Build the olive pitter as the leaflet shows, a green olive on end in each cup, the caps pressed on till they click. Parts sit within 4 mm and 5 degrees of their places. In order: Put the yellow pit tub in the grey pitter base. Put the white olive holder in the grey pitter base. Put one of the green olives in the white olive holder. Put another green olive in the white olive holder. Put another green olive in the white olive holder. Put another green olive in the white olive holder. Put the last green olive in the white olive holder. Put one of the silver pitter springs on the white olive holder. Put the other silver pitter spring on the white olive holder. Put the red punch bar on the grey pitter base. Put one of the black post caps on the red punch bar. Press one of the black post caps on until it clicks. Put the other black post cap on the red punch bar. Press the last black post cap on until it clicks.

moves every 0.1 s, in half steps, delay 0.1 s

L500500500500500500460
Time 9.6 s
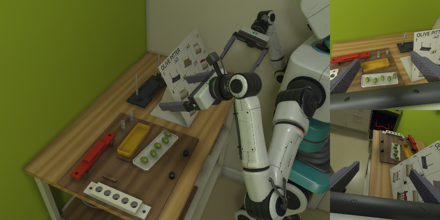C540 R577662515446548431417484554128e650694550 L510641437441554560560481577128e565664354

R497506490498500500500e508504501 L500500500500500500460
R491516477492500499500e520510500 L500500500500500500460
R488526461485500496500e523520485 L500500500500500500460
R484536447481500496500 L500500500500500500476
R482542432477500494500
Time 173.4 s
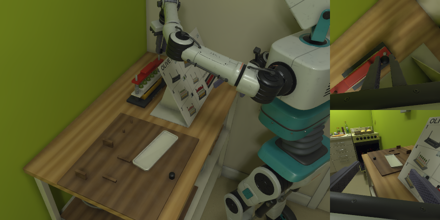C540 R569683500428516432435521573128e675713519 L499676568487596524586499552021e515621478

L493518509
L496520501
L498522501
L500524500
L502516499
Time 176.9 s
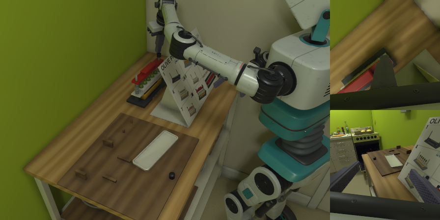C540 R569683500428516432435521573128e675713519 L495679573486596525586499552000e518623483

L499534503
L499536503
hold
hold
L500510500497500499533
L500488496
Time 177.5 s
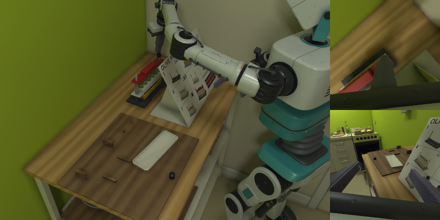C540 R569683500428516432435521573128e675713519 L495679573485596525585500552000e518624483

L493468488499496498500
L485456476499490498500
L467470452499482498500
L453490430497476497500
L446504413496472495500
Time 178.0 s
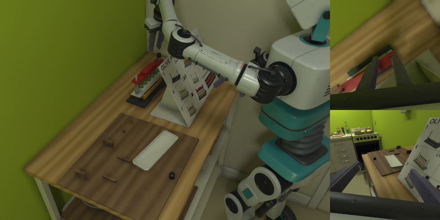C540 R569683500428516432435521573128e675713519 L490672565485596522580499560033e516620479

L449508408498468494500
L452510405497468497500
L457512403497468497500
L463514401496468495500e483502425
L467516399496468495500
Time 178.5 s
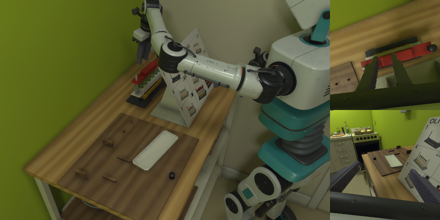C540 R569683500428516432435521573128e675713519 L478675542483597515561498579033e508622460

L473516399497468497500
L477516398497468497500
L482516396497468497500
L487516396497466499500
L493518394497466499500
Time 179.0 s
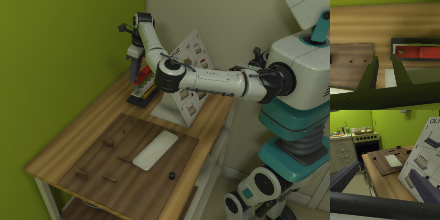C540 R569683500428516432435521573128e675713519 L470679510482598507530499595033e506625438

L499520394495466498500
L506520395495466498500
L508520397497466499500
L515520396497466499500
L519522397497466499500
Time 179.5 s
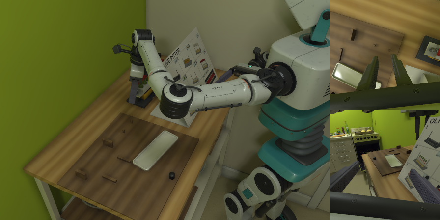C540 R569683500428516432435521573128e675713519 L471685481482598499497500600033e510631415

L524524399496466501500
L531524399496464501500
L537524403498464501500e548530435
L542524406498464501500e552536438
L547526408496464501500
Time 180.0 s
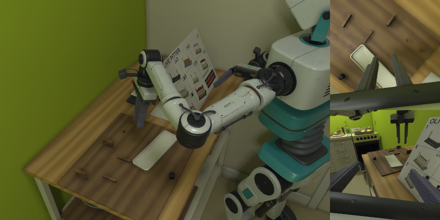C540 R569683500428516432435521573128e675713519 L479691453482598491464502593033e521639394

L552528410496464501500
L556526415496464501500e571502437
L561524418497464503500e573478445
L565522422497462503500e579466447
L567520428497462503500e581468453
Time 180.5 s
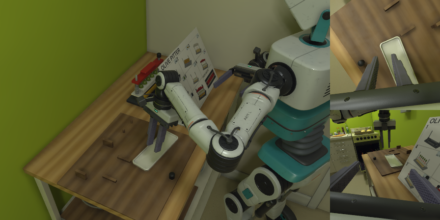C540 R569683500428516432435521573128e675713519 L495698429484597483434502575033e540643377

L563520440498466505500e576482463
L555522452500472504500
L541526468498480501500
L527526479498488501500
L512516491500494500500
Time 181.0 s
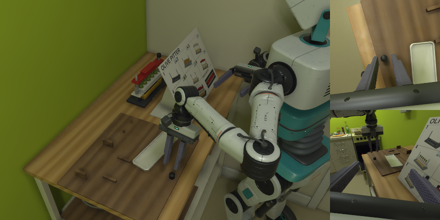C540 R569683500428516432435521573128e675713519 L510705416485596477416500555033e560638368

hold
hold
hold
L501516502
L500532504
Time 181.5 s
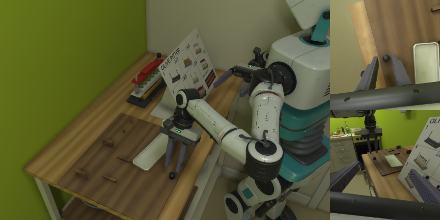C540 R569683500428516432435521573128e675713519 L510706415485596477415500553033e561638367

L497540503
L499542503e493508503
L501538502
L500528500
L500516500
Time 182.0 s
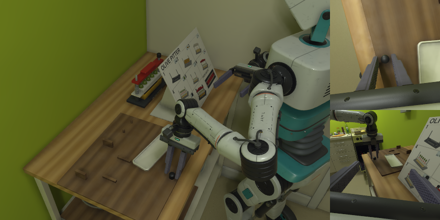C540 R569683500428516432435521573128e675713519 L510717416485596477415500553033e559639368

hold
hold
hold
L500500500500500500478
hold
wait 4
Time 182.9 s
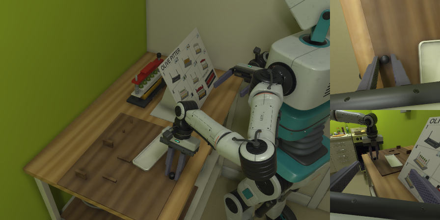C540 R569683500428516432435521573128e675713519 L510718416485596477415500553021e559639368

hold
hold
L499486503500502500500
L498464507500504500500
L494448524501510497500
L486442548500522496500
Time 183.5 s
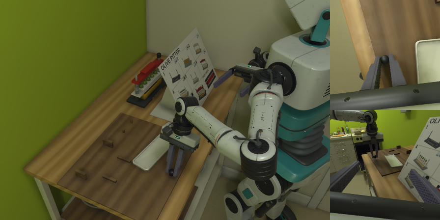C540 R569683500428516432435521573128e675713519 L510713417485596478417500555021e559638368

L478442568502532495500e439504525
L475444577502536495500e429510533
L474444580502536495500
L473444583503536497500
L475446582505538496500
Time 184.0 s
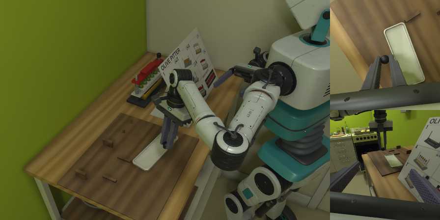C540 R569683500428516432435521573128e675713519 L504697437484597485438502578021e542639376

L475446582505538496500
L474446580504538499500
L474446580502538499500
L475446582502536499500
L475446582503536501500
